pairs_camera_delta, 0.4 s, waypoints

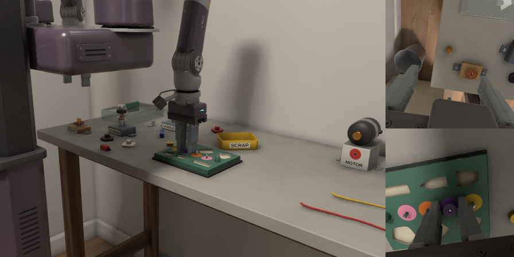R -16 49 1025, -1 96 27, -77 -18 61, 27. L -394 -160 1302, -2 97 26, 78 18 -60, 94. Base. Camera 356, 2 -96 -27

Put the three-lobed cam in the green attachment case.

R: position x=+1 y=-19 z=-3 rotation rx=-0.4 ry=-0.8 rz=+0.3 | L: position x=+0 y=+0 z=+0 rotation rx=+0.4 ry=+0.0 rz=+0.0 | base forward=+0 left=+0 turn_left=+0.0
